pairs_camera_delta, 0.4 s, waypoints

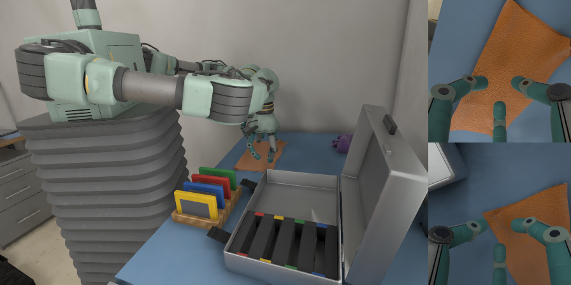R 174 44 819, 11 93 35, -27 -31 91, 36, tips 0 -26 147, 22 13 147, -22 13 147. L 170 -21 972, 17 93 33, 82 -32 47, 35, tips 0 26 146, 22 -13 146, -22 -13 146. Base. Camera 1204, -11 -93 -35

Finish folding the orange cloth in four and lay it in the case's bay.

R: position x=+4 y=-6 z=-1 rotation rx=+0.6 ry=+5.9 rz=+2.4 grip=+1 thumb thumb_x=+0 thumb_y=+0 thumb_z=+0 index index_x=+1 index_y=+1 index_z=+0 middle middle_x=+0 middle_y=+0 middle_z=+0 | L: position x=-79 y=+30 z=-65 rotation rx=-2.6 ry=-6.9 rz=-4.1 grip=-1 thumb thumb_x=+0 thumb_y=+0 thumb_z=+0 index index_x=+0 index_y=+0 index_z=+0 middle middle_x=+0 middle_y=+0 middle_z=+0 | base forward=+0 left=+0 turn_left=+0.0
